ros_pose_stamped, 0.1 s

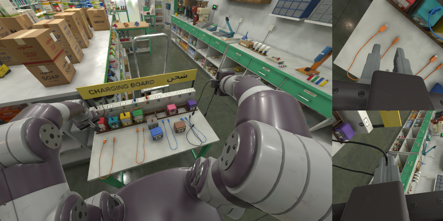R 399 -379 459, 85 -22 -49, 47 -12 87, 2. L 478 276 233, 29 15 -95, 45 -89 0, 26. Base. Camera 17 -23 770, 64 -19 -74, -29 -96 0
right_pose: {position: {x: 0.3993, y: -0.3792, z: 0.4593}, orientation: {x: 0.681, y: 0.529, z: 0.311, w: 0.400}}
right_gripper: {position: 0.0024}
left_pose: {position: {x: 0.4783, y: 0.2758, z: 0.2330}, orientation: {x: -0.959, y: -0.230, z: -0.158, w: 0.041}}
left_gripper: {position: 0.0256}
base: {forward: 0.0000, left: 0.0000, turn_left: 0.000}

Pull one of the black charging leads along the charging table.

right_pose: {position: {x: 0.3992, y: -0.3791, z: 0.4594}, orientation: {x: 0.681, y: 0.529, z: 0.311, w: 0.400}}
right_gripper: {position: 0.0000}
left_pose: {position: {x: 0.4782, y: 0.2759, z: 0.2330}, orientation: {x: -0.959, y: -0.230, z: -0.158, w: 0.040}}
base: {forward: -0.0001, left: 0.0001, turn_left: 0.000}
